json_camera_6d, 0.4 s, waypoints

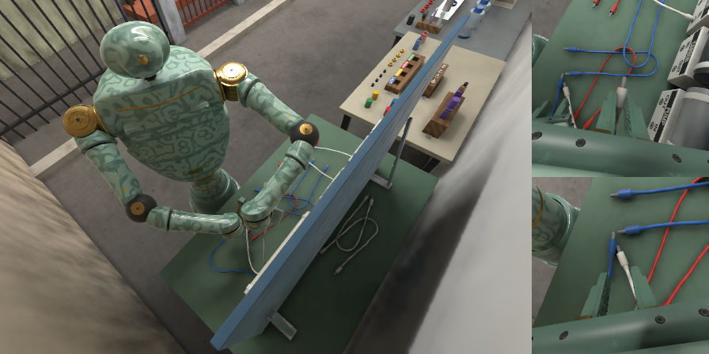R -97 170 1057, 12 1 99, 99 8 -12, 30. L 27 118 920, 27 5 96, 90 35 -27, 12. Base. Camera 1859, -6 -51 -86
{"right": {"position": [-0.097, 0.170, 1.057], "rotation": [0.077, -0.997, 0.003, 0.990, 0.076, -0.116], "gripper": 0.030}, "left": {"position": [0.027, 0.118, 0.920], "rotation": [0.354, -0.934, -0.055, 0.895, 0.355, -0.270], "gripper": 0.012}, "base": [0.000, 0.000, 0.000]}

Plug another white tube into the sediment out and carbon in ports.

{"right": {"position": [-0.085, 0.166, 1.086], "rotation": [-0.044, -0.999, 0.018, 0.998, -0.045, -0.046], "gripper": 0.030}, "left": {"position": [0.027, 0.118, 0.920], "rotation": [0.354, -0.934, -0.054, 0.895, 0.355, -0.270], "gripper": 0.000}, "base": [0.000, 0.000, 0.000]}
